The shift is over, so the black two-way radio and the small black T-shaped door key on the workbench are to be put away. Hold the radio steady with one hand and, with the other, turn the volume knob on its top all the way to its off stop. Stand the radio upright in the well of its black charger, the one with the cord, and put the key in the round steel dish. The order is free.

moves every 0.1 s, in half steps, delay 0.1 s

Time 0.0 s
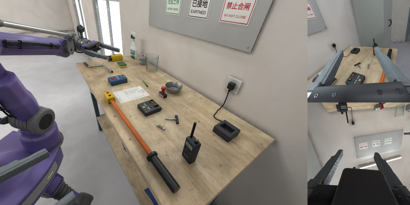C535 R465558282565507576427478565080e346525298 L457552419590507456456512411080e385525346

hold
R502492500 L500494500
R502478500e502482500 L502478500e504480499
R502466500500500498500e504466501 L502466500e508460501
R504468499e506462501 L504468499500500500500e511454504
R504486499500500502500e505476503 L504486499e509470503
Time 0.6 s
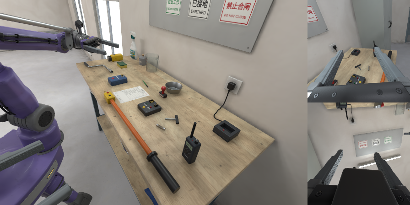C535 R465552282565506576427479565080e347522298 L456546419590507457456512411080e386521346

R496500501
hold
hold
hold
hold
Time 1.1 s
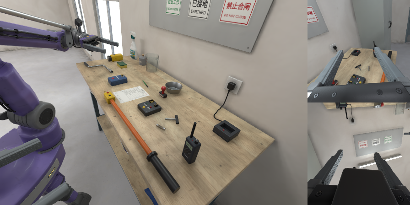C535 R464552282565507576427479565080e347519298 L456545419590507456456512411080e387518346

L506502497502502502500
L503504493509504503500
L511510482519508505500
L521516468530514507500
L529522458540520509500
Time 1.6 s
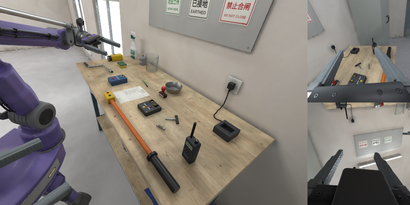C535 R465552282565507576427479565080e347519298 L459547416587514453451519415080e386518345

L531526456546526510500
L531526456548530508500
L529524456550530506500
L527526459547532504500
L528526461545534504500
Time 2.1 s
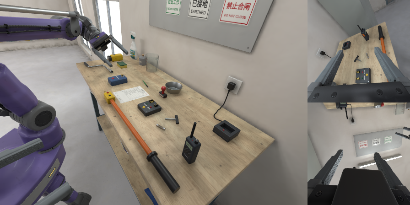C535 R465552282565507576427479565080e347519298 L467554404571544445430547446080e380518343

L528524463545536502500
L524524463545538501500
L524524463542538499500
L525524465540540499500
L525524467538542500500
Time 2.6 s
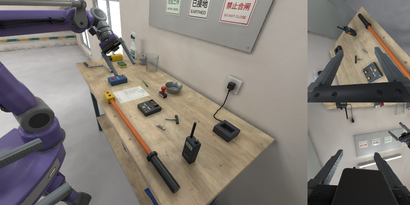C535 R465552282565507576427479565080e347519298 L474561393551568447419559498080e375518347

L523524470538542498500
L523524470536544498500
L523524468536544498500
L523522470536544496500
L524522472534546496500
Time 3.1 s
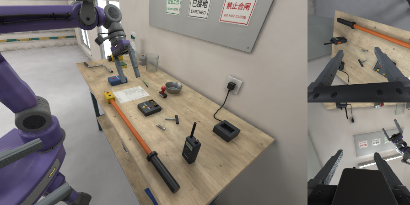C535 R465552282565507576427479565080e347519298 L481568384531585457431551551080e374516354

L524524474532548497500
L524524474532548497500
L522522472530548497500
L522522472530548497500
L524522476530548495500
